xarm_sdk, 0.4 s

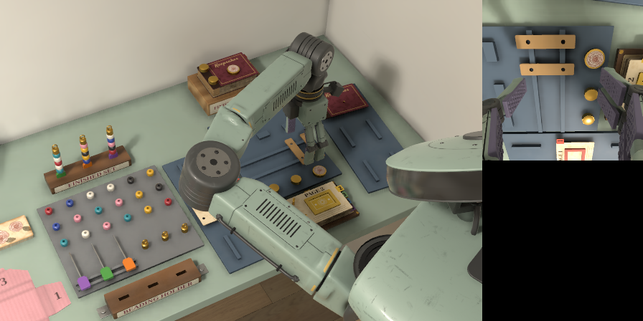R 627 -322 68, -1 1 -100, -93 37 1, 87. Base. Camera -27 692 1328, 42 -52 -74, -76 -64 2
arm.set_servo_cartesian([627.0, -321.9, 68.4, 179.5, 0.2, -111.9])
arm.set_gripper_position(619)
base.move(0.0, 0.0, 0.0)

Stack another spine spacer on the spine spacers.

arm.set_servo_cartesian([647.7, -335.4, 47.5, 180.0, 0.2, -112.0])
base.move(-0.1, 0.2, 0.0)
